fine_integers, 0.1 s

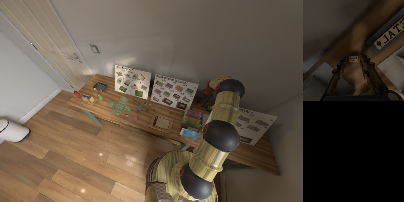R 670 -323 38, -1 0 -100, -85 -53 0, 45. Base. Camera 54 188 928, 58 1 -81, 1 -100 0
67004,-32294,3846,27443,-15286,-136,4460,0,0,0

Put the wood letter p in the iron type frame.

67032,-32338,3600,27442,-15291,-95,4461,0,-3,-3
